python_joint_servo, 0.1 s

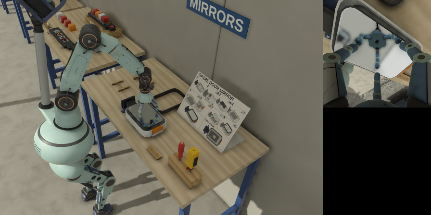R joints 30 13 118 6 42 58, 341 -204 105, 0 0 -100, -4 -100 0, 108, tips 0 -58 147, 57 33 148, -53 31 148. Torso joints 258. Base. Camera -393 -1263 1241, 48 59 -65, 79 -61 2
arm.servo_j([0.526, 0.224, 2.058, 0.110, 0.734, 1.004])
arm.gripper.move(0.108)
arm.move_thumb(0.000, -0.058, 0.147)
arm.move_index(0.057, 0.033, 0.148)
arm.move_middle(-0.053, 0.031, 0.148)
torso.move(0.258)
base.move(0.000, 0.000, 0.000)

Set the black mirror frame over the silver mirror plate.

arm.servo_j([0.526, 0.222, 2.060, 0.111, 0.733, 1.003])
arm.gripper.move(0.113)
arm.move_thumb(0.000, -0.064, 0.147)
arm.move_index(0.056, 0.033, 0.147)
arm.move_middle(-0.055, 0.032, 0.147)
